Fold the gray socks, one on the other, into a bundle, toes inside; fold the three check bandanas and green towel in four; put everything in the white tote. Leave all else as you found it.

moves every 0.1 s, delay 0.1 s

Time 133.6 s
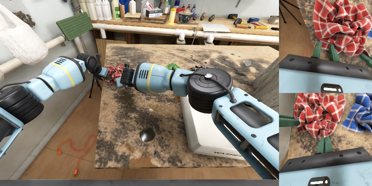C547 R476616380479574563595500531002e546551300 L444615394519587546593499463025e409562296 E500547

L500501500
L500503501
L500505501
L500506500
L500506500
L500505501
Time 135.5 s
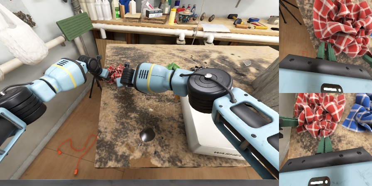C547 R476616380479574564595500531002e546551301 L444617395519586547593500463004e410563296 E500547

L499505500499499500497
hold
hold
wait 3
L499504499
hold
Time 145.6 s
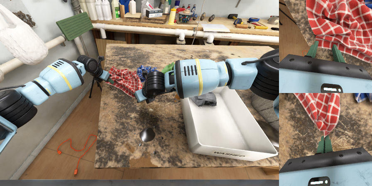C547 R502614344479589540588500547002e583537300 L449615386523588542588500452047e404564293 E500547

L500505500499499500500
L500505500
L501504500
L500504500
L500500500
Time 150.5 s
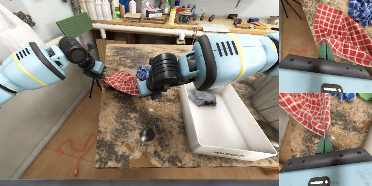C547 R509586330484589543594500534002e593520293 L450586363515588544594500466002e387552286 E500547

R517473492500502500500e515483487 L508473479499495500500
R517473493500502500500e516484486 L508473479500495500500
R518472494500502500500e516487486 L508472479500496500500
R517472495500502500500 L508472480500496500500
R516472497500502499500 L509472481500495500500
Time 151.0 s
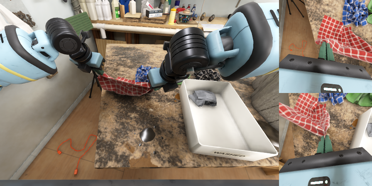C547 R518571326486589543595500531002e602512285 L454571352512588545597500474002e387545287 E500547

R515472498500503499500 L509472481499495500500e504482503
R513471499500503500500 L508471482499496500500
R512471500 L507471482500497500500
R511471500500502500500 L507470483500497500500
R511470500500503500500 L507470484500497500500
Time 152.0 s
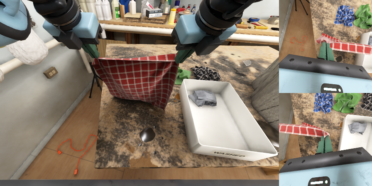C547 R531539325489589545597500523002e609501274 L463539333506588546599500487002e393521287 E500547

R509468501501503500500e499496498 L508468486500497500500e507463490
R508469500501502500500 L508470486500498500500e509468491
R507475500500502500500 L506474489500498500500e507472490
R504482500500502500500 L504482493e505480492
R502491501 L502491497500499500500e503491497
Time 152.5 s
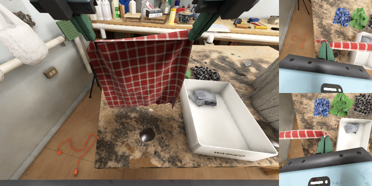C547 R535524325491588546598500519002e608499273 L467523326504589546600500491002e397505283 E500547

L500497499
hold
hold
hold
hold
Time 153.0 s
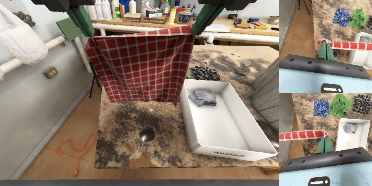C547 R535523325491588546598500518002e608498272 L467522325504589546600500492002e397505282 E500547

hold
hold
hold
hold
hold
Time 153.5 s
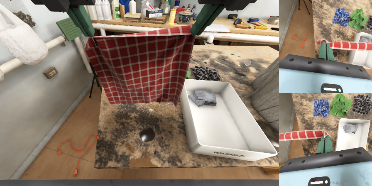C547 R535523325491588546598500518002e608498272 L467522325504589546600500492002e397505282 E500547

hold
hold
hold
hold
hold
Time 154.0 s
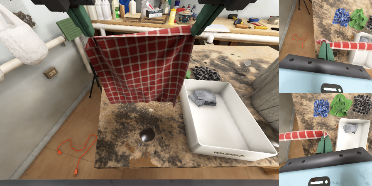C547 R535523325491588546598500518002e608498272 L467522325504589546600500492002e397505282 E500547

hold
hold
hold
hold
hold
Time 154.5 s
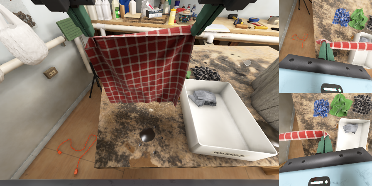C547 R535523325491588546598500518002e608498272 L467522325504589546600500492002e397505282 E500547

hold
hold
hold
hold
hold
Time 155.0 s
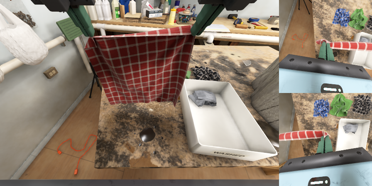C547 R535523325491588546598500518002e608498272 L467522325504589546600500492002e397505282 E500547

hold
hold
hold
hold
R502501488498500499500 L502501488498501501500
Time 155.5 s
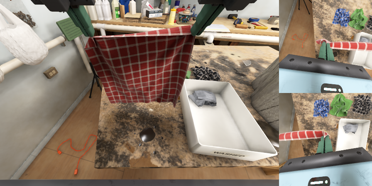C547 R535523325491588546598500518002e608498272 L467522325504589546600500492002e397505282 E500547

R504503475497500499500 L503502475497502501500
R505507467495500499500 L505503467495502501500
R505510467494500498500 L506505466494503500500
R505513473493501498500 L505507473493503501500
R505514480493501498500 L503506485495502501500
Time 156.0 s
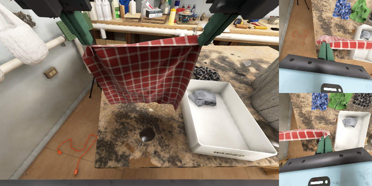C547 R537526312493592540598500518002e612499269 L469524311504592540599501487002e397504282 E500547

R503510489495500499500 L502503495497501500500
L500501499
R500500499
hold
hold
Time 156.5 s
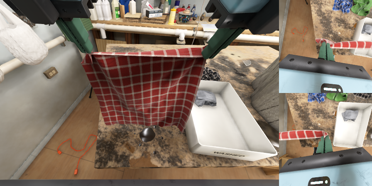C547 R538529307494594534598500518002e613500269 L470525309505593536599500486002e397505282 E500547

hold
hold
hold
hold
hold
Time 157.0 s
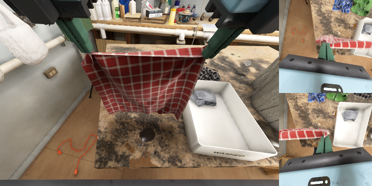C547 R538529307494594534598500518002e613500269 L470525309505593536599500486002e397505282 E500547

hold
hold
hold
hold
hold
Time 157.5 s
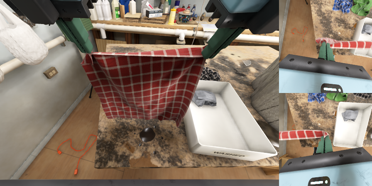C547 R538529307494594534598500518002e613500269 L470525309505593536599500486002e397505282 E500547

hold
hold
hold
hold
hold
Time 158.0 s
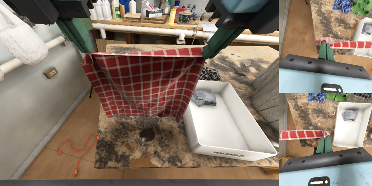C547 R538529307494594534598500518002e613500269 L470525309505593536599500486002e397505282 E500547

hold
hold
hold
hold
hold
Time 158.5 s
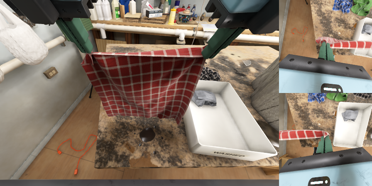C547 R538529307494594534598500518002e613500269 L470525309505593536599500486002e397505282 E500547

hold
hold
hold
hold
hold
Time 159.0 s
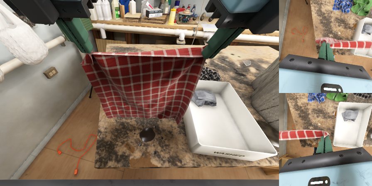C547 R538529307494594534598500518002e613500269 L470525309505593536599500486002e397505282 E500547

hold
R501506503 L501506502
R501513507e502504501 L501512504500501500500
R501519511 L501518508499502500500
R500521514 L501521510499502500500e498510504
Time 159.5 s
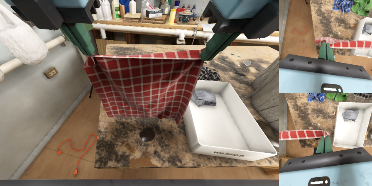C547 R539532309494594534598500518002e614501269 L470528310505593536599500486002e397506283 E500547

R501521516 L501521512499500500500e499509504
R501520518 L501519515e501509505
R502518519 L502518518500498500500e502509506
R501518521 L501518521500497500500
R501517522 L500518522500496500500
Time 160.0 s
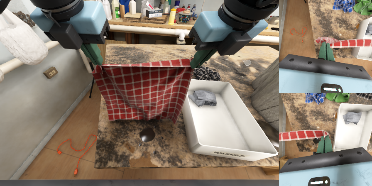C547 R539544319494594534598500518002e614507274 L471539318505594534599500486002e397512286 E500547

R501517522 L500517523500496500500
R501516522 L501516522500497500500
R501516521 L501516522500498500500
R501516521 L501517522
R501517522500500500500 L500517521
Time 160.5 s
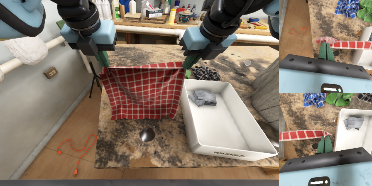C547 R540553330494594534598500518002e612512279 L471548330503594534600500492002e399518290 E500547

R500517522e495506507 L500517521
R501516521 L500516521
R501516521 L500517521
R501517521 L500516521e505506504
R500517521 L500517521
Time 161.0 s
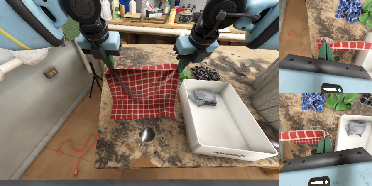C547 R540562342494594534598500518002e608517283 L472558342503594534600500492002e402523293 E500547

R500517521 L500516521501500500500
R500516521 L500517521
R501517521501501500500 L500517521502500500500
R501517521502500501500 L500518521
R500518521503500501500 L499517521503500500500
